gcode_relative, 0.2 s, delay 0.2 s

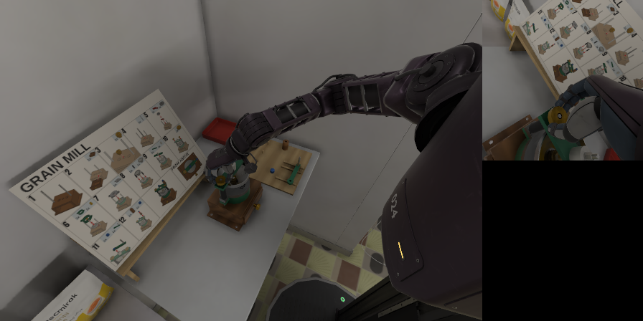R 455 -183 215, 1 0 -100, 98 21 1, 23, tips 13 21 104, 20 57 105, 6 57 105, -9 36 47, -18 35 42. Base. Camera 262 182 742, 22 -63 -74, -96 -29 -4

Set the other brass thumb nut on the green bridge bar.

G91 G1 X1.1 Y-0.5 Z0.4 A0.0 B0.0 C0.0 S41.2
M100 (thumb) 0.1 -9.5 0.1
M100 (index) 0.1 9.8 -0.3
M100 (middle) 0.0 9.8 -0.3
M100 (ring) 0.2 -0.2 1.0
M100 (little) -0.3 0.0 1.1
